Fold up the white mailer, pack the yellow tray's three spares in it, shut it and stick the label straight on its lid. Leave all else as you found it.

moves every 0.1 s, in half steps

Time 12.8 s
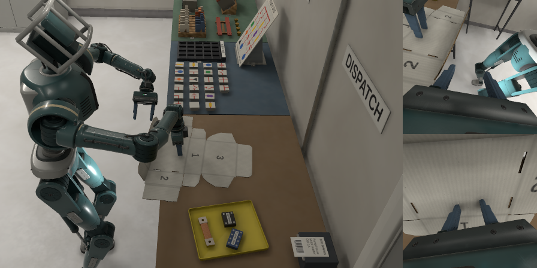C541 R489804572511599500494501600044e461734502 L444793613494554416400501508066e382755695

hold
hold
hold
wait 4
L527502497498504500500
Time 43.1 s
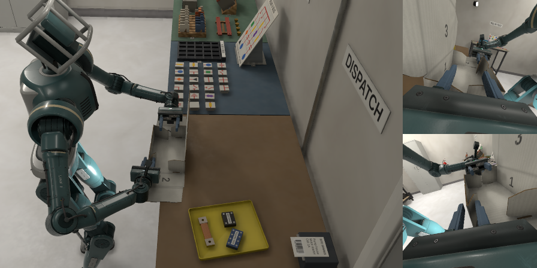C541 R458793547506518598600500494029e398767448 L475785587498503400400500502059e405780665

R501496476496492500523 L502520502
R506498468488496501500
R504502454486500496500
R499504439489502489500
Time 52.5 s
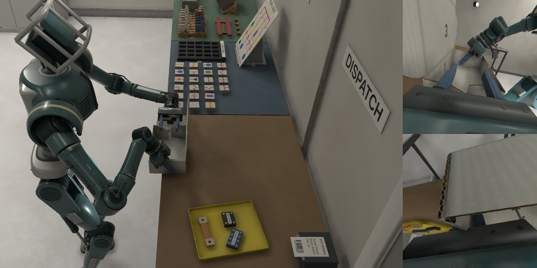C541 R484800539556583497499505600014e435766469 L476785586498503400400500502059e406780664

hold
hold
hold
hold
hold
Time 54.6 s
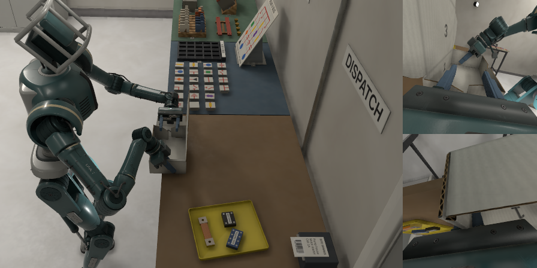C541 R484800539557582498499503600010e434766469 L476785586498503400400500502059e406780664

hold
R508534497494502499510
R508534497494502499504
hold
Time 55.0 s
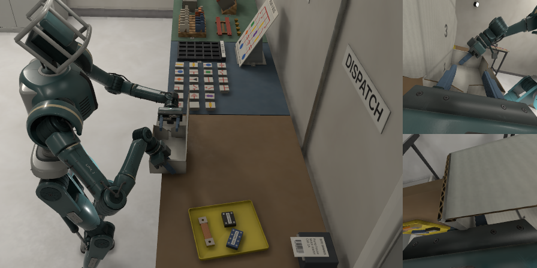C541 R484801539556583497499504600014e435766469 L476785586498503400400500502059e406780664

hold
hold
hold
hold
R506512503503502494500 L500500504
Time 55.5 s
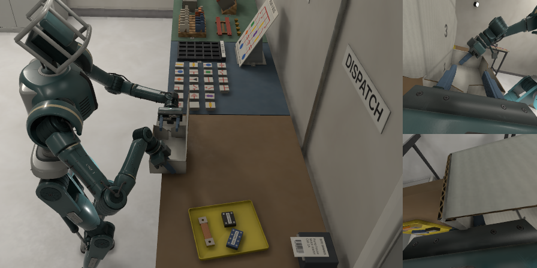C541 R484801539555583497499504600014e435766469 L476785586498503400400500502060e406780664

R501496506507502495486 L501484510502498498490
R502490504507502495500 L506480547505492491500
R502490502505502495500 L506490583510484481481
L496506596511478473500
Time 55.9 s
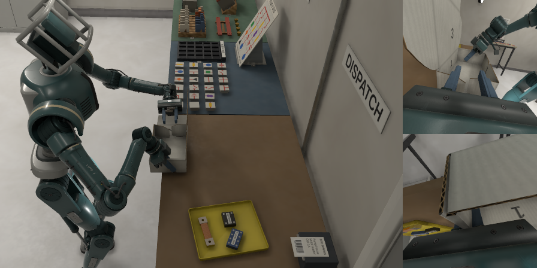C541 R484799540557582500500500600009e434765468 L476782599508508401401510493037e401778671

L483518593512476471484
L464526580512476469500
L445534572512476469486
L437536567512476471500
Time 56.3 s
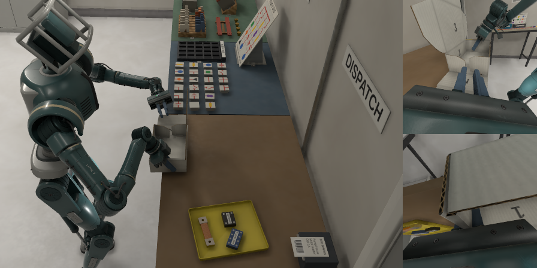C541 R484799540557582500500500600009e434765468 L467788617529513405409534477013e381775681

L436536565510474471490
L432536560505474472500
L433540556505474476495
L448556546503470476500
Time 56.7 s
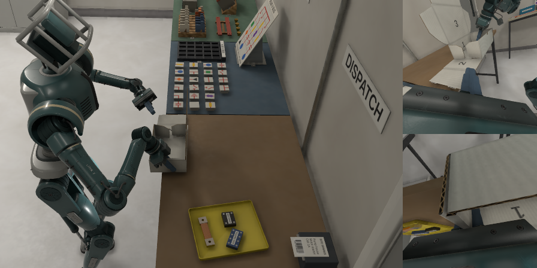C541 R484799540557582500500500600009e434765468 L453796630550510414424553462000e355773682

L472572533503468472500
L505572513507476473500
L533558490511488475500
L554534466510498483500
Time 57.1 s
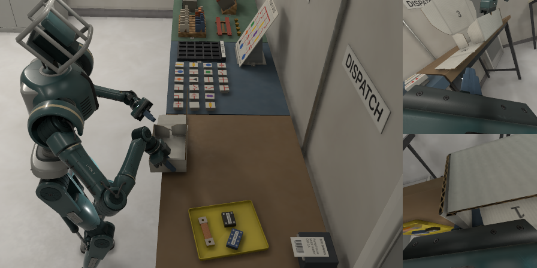C541 R484799540557582500500500600009e434765468 L456810631563503423442568455000e349783668

L560510457509506489500
L542482469519510490500
L520464486529510489500
R498500500 L509456495541510491500
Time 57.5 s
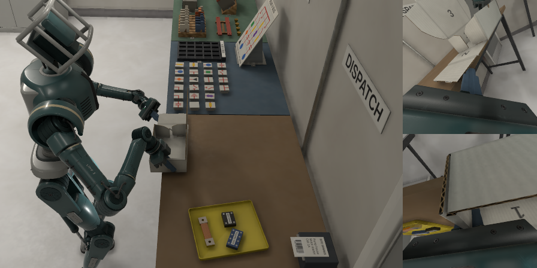C541 R484799540557582500501500600009e434765468 L464806625559509420446578468000e358785669

L510458497549512496500
L527462495550514500500
L545466493548512504500
L563470494538512503500
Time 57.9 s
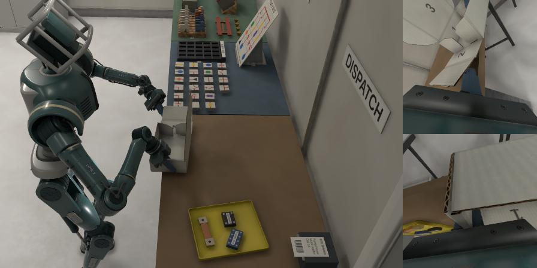C541 R484799540557582499503499600010e434766468 L471797624551541424445583508000e369771685

L571472493528514499500
L562468485527520491500
L543464477529526479500
L523464475530530471500
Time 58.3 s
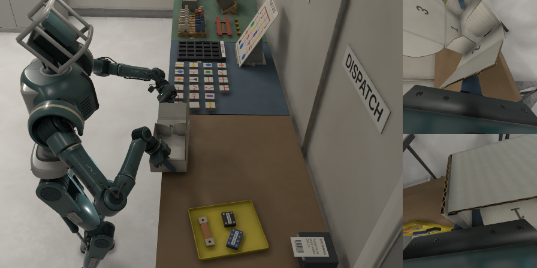C541 R484799540557582500501499600009e434766468 L483790621544552427458584535000e387769685

L511468473528530469510
L506472470526530467500
L502476466526530467522
L501476458524526471500
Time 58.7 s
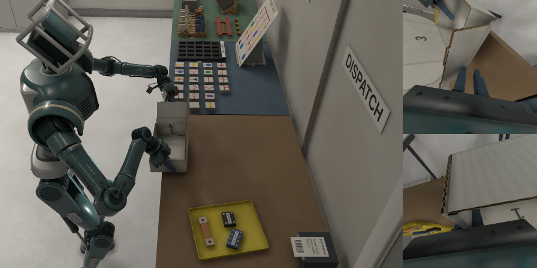C541 R484799540557582500501499600009e434766468 L484784614540557428489581558021e394768684

L502480448521522478519
L503490444515512490500
L505500446510504497519
L502514448512500499500
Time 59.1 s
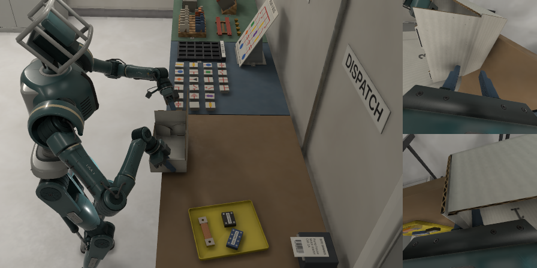C541 R484799540557582500501500600009e434766468 L485782602539562432500574568048e402768680

L500520452514496498516
L497524455523494493500
L497526459533492490504
L499528472542490489500
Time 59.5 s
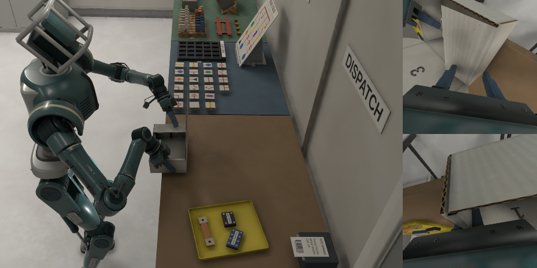C541 R484799540557582499500501600009e434765468 L485787593547572448500558581061e408770674

L500530484548492488492
L498532496552494490500
L498532502551496492486
L500538504551498494500
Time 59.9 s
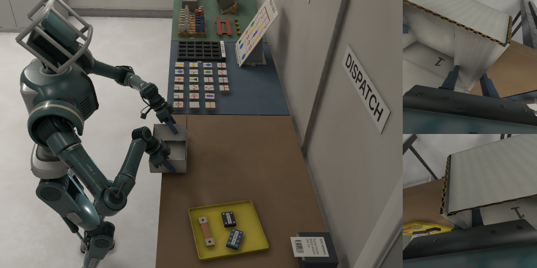C541 R484799540556583499501501600009e434765468 L485793593555581481500523597045e417769667

L499546506549500498490e531504459
L499532508534500498490
L499516508516500498490
L499506510506500499490
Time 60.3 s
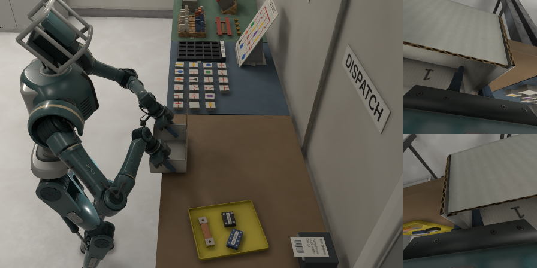C541 R484799540557582499500501600009e434765468 L485797595558582499499501600027e422769661

L499500508504502500490
L499498506502500502490
L498498504502500502490
L498500504502500502490
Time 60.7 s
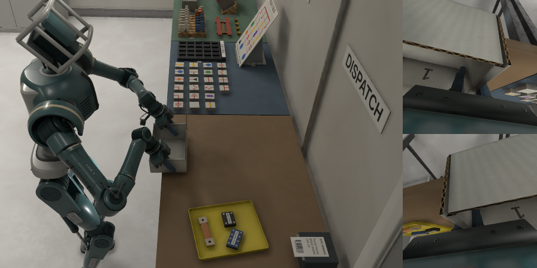C541 R484799540557582500500500600009e434765468 L485796595558582499499501600023e422769662

L500500502504500500490
L500502502504500500490
L500502500504502500490
L500502500504502500490
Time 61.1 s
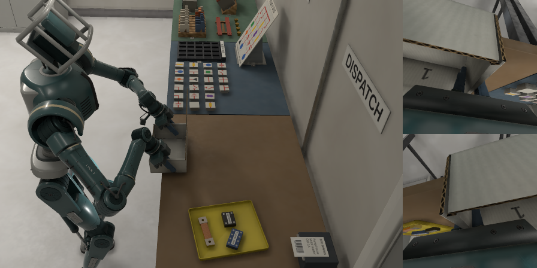C541 R484799540557582500500500600009e434765468 L485796596558582499500501600017e422769662

L500502500502500500491
L500502498502500500492
L498500498502500500493
L498500498502502500493
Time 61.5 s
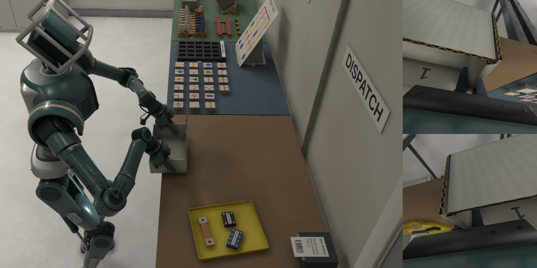C541 R484799539557582499500501600009e434765468 L485796596558582500499501600010e422769662

L498496496502502500494
L501490494502502500495
L501490494
L499494494
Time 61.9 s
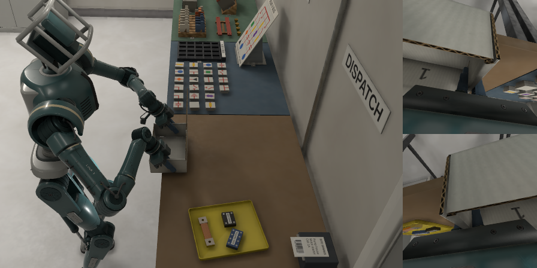C541 R484799540557582500500500600009e434765468 L485795597558582501500499600009e423768662

hold
hold
L502514496500500500507
L504530500504502500500
L504532502506500501500
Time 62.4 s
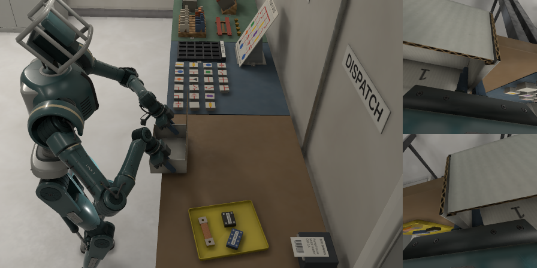C541 R484799539557582499501501600009e434765468 L485797596558581501500499600010e422768662

L502532504510498501507e505500495
L502532504e511494495
L502528502508500503507e510494497
Le507498495
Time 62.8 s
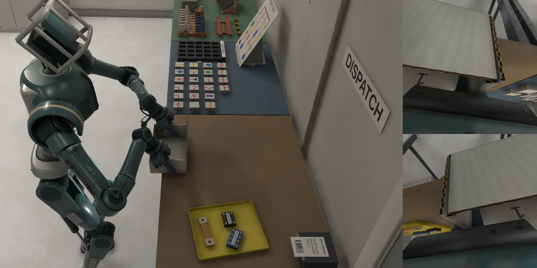C541 R484799539556583499501501600009e434766468 L485800597558582503501496600012e423767663

hold
L502520502
hold
L502520502504498500504
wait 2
L504528502
L506534503
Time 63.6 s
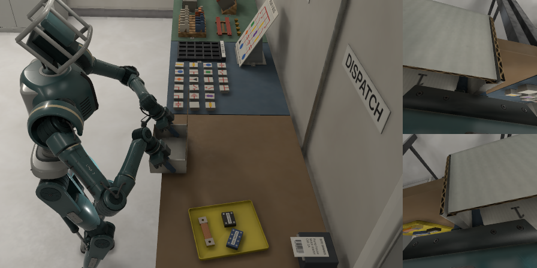C541 R484799539556583499501501600009e434766468 L485800597557582502501497600010e423767663

hold
L506534503506498499510
L506532503506498499503
hold
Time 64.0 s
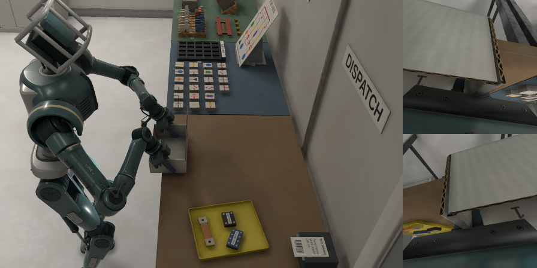C541 R484799539557582499501501600009e434766468 L485801597556583503501496600017e424767663

hold
hold
hold
hold
L506512501503496494526
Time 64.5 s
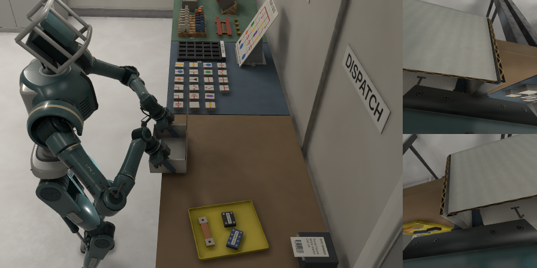C541 R484799539557582499501501600009e434766468 L485801597556583504501495600014e424766662

L500492500
L486458498503498494500e513478506
L470424498e528442516
L462410501e532428520
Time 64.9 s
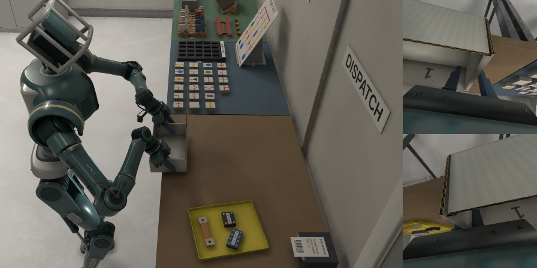C541 R484799540557582500500500600009e434766468 L480789597557582505500494600040e427760664

L461414509500498500500e525426523
L457432535499498506500e501442538
R506500499 L456452563497496512500
R541500495500498500500 L458468580496494516500
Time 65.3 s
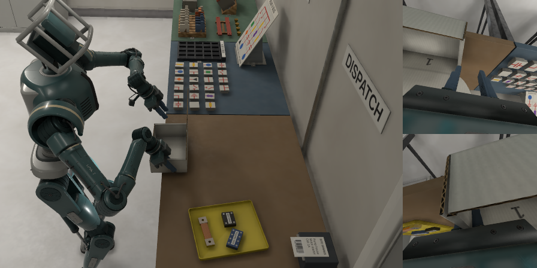C541 R486799540557582500500500600009e434766468 L471776606553585505498495600040e427748673

R580500488500496500500 L459474586496494516500
R597500480 L459478588496494516500
R596500473502496500500 L459478588496494516500
R594500471e511488505 L459478588496494516500
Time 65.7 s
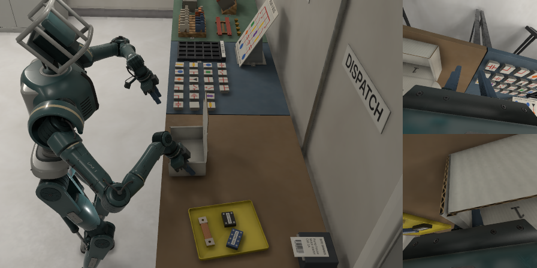C541 R506799535557582502497500600009e438761469 L462771626542591504494498600040e412741688

R595500467500496498500e513490510 L459478588498494516500
R593500467500496498500 L459478586498494516500
R591500465500496498500 L459478586496494516500
R591500463 L459478588496494516500
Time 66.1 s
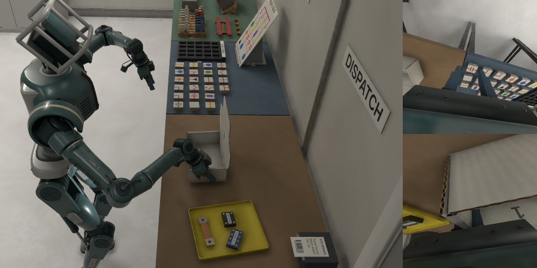C541 R527799527557582503494500600009e442758471 L453766645531595504490499600040e393733698

R591500463500498500500 L462480580496494514500
R591500461500496500500 L476486549
R592500459500496498500 L492496517500500504500
R592502457500496498500
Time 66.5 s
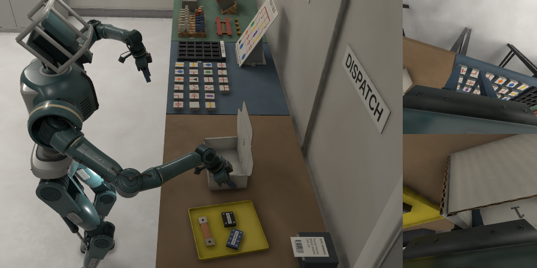C541 R547799518557582505492500600009e449754479 L449763654526597502489500599040e380727701

R583502462500496500519
R549502478
R517500492500500498500
hold
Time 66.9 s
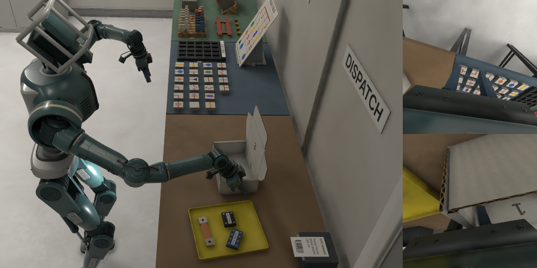C541 R556799514557582506490500600028e454750487 L449763654526597503489500599040e381728701

R496494500
R480460500
R462422495e484490448
R453404492
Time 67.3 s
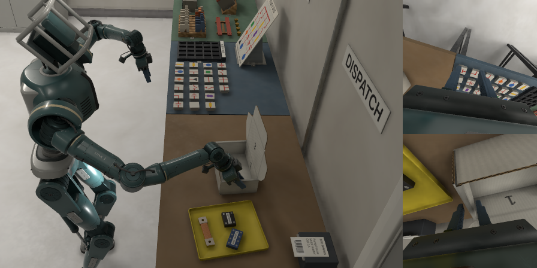C541 R551787513557582506490500600028e452749480 L449763654526597503489500599040e381728701

R444410493502506502503
R431440492503524506500
R415472490506542513504
R404490490508550515500
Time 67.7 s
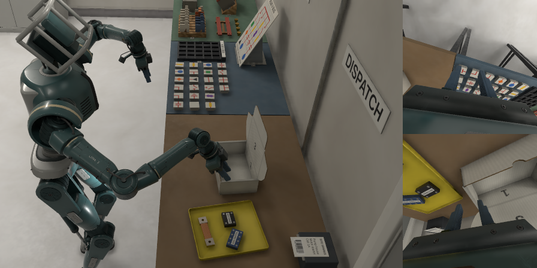C541 R534776511553585497512496599035e447746470 L449763654526597503489500599040e381728701

R402492490510552515503
R400494490510552515500
R399494490508552515504e484512484
R399496490508554515500e486510486
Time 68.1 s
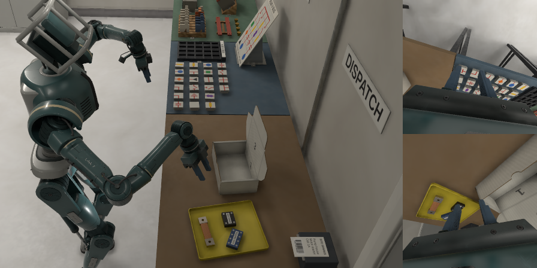C541 R512775510540590485550492586042e443748465 L449764654526597503489500599040e381728701

R398494492508554515503e487490478
R398494492508552515500e488470470
R398494492508552515503e488460468
R396494491510552515500e484456468
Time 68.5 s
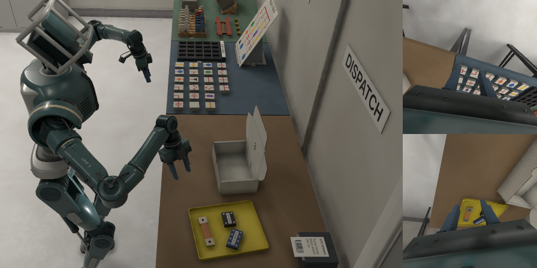C541 R493773508526594479577493564048e439742459 L449764654526597503489500599040e381728701

R396492493510552515504e482456470
R396492493508554517500e481456472
R404494494508550515500e479458473
R440496497505530511500e484474480
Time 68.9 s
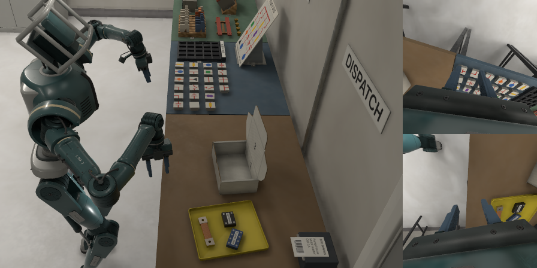C541 R469772507507598479596499528052e435733452 L449764654526597503489500599040e381728701

hold
R498500502502502502500
hold
hold
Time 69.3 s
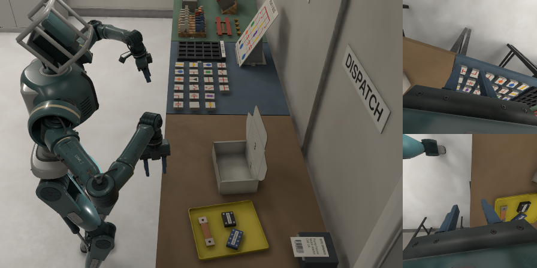C541 R468772507506598480597500526052e434732451 L449763654526597503489500599040e381728701

B503497500
B508491499
R502502498 B515485499
B520480499
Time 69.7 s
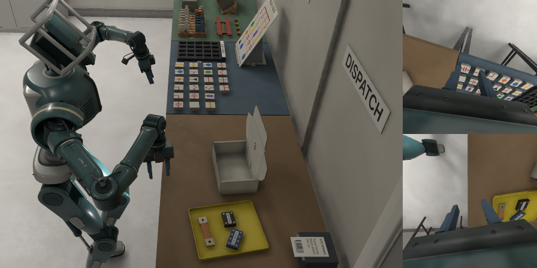C541 R473772503506598480597500526052e438732448 L454763649526597503489500599040e385728698

B525475498
B529471497
B532468497
B533467498
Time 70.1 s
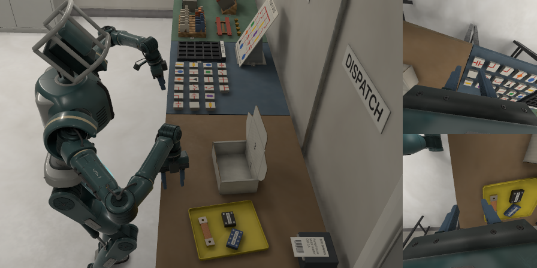C541 R487772490505598480597500525052e450732436 L469763637526597502490500599040e399728687

B534466498
B534466497
B534467497
B531469498
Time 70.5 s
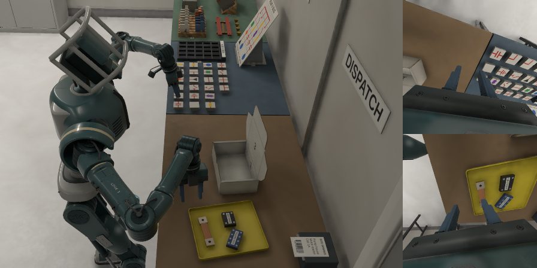C541 R504772476505598480597500524052e466732423 L487763623526597502490500600040e417728674

B528472498
B524476498
B519481499
B513487499
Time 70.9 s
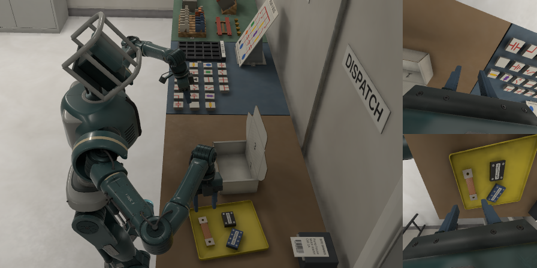C541 R514772467505598480597500524052e477732412 L498764614525597502491500600040e430728664

B507493499
hold
hold
hold
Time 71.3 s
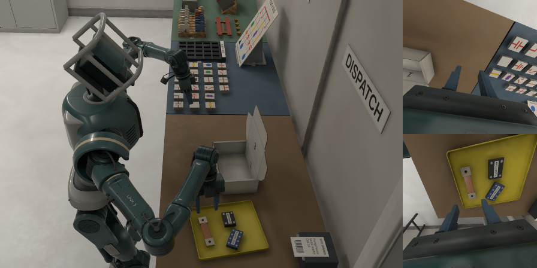C541 R515772466505598480597500523052e479732411 L499763613526597502491500600040e432728662

hold
hold
R500528500e498496500
R500554500e493500493
R500564500
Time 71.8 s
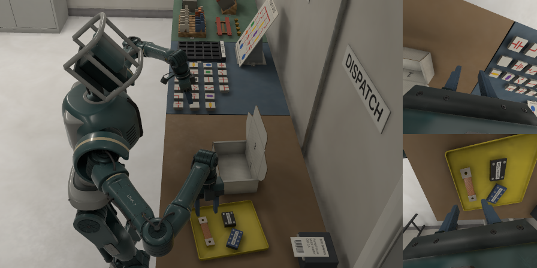C541 R515778466505598480597500524052e479732410 L499764613526597502491500600040e432728662

R500564500
R502562500
R500562502
R500562502
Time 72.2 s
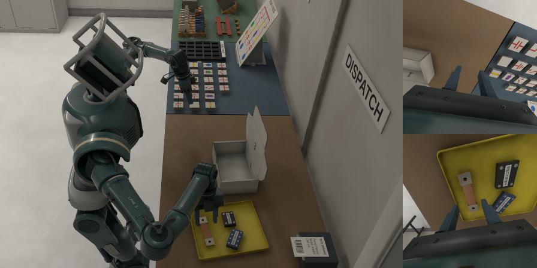C541 R515792466505598480597500524052e478737410 L499763613526597502491500600040e432728662

R500560500
R500546500
R500530500500500500493
R500514500
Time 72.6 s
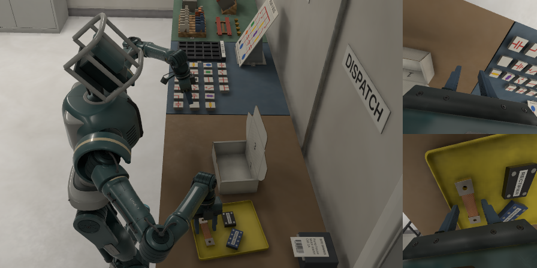C541 R515802466505598480597500524052e477741411 L499763613526597502491500600040e432728662

hold
R500498500500500500493
hold
R500500500500500500493
